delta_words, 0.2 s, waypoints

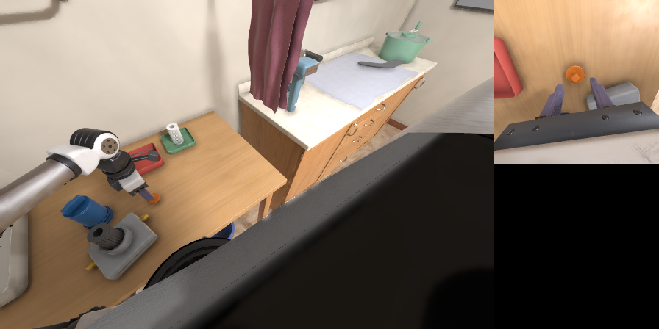R -339 488 266, 0 100 0, 72 0 -70, 49. Base. Camera 559, 0 79 62, 100 0 0

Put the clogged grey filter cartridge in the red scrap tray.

R left 6 up 50 near 27 tipaway 0 open 10 B500500500
